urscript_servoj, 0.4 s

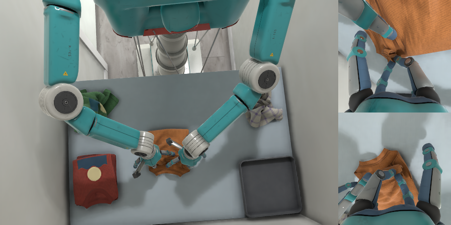R joints 78 29 -109 76 71 -40 -114, 535 -130 843, 30 9 -95, -93 -19 -31, 0, tips 0 -5 123, 76 0 122, 0 8 123, -79 0 121. L joints 59 4 -63 49 46 -63 66, 550 -3 842, 28 -12 -95, -95 -19 -26, 0, tips 0 6 124, 76 0 122, 0 -6 124, -75 0 122. Torso joints 555. Base. Camera 495 -66 1932, -13 1 -99, 10 99 0
servoj([1.3678, 0.5050, -1.9095, 1.3194, 1.2470, -0.6930, -1.9955]) # right
rq_move(255) # right
set_thumb([0.000, -0.005, 0.123]) # right
set_index([0.076, 0.000, 0.122]) # right
set_middle([0.000, 0.008, 0.123]) # right
set_ring([-0.079, 0.000, 0.121]) # right
servoj([1.0367, 0.0735, -1.1041, 0.8557, 0.8021, -1.1078, 1.1518]) # left
rq_move(255) # left
set_thumb([0.000, 0.006, 0.124]) # left
set_index([0.076, 0.000, 0.122]) # left
set_middle([0.000, -0.006, 0.124]) # left
set_ring([-0.075, 0.000, 0.122]) # left
set_torso([0.555])
set_base([0.000, 0.000, 0.0000])

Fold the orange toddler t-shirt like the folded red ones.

servoj([1.3764, 0.5187, -1.9126, 1.3660, 1.2148, -0.7029, -1.9492]) # right
set_thumb([0.000, 0.027, 0.093]) # right
set_middle([0.000, -0.034, 0.076]) # right
servoj([1.0196, 0.0971, -1.1107, 0.9276, 0.7835, -1.1342, 1.1903]) # left
set_thumb([0.000, -0.029, 0.091]) # left
set_middle([0.000, 0.036, 0.074]) # left
set_ring([-0.076, 0.000, 0.122]) # left
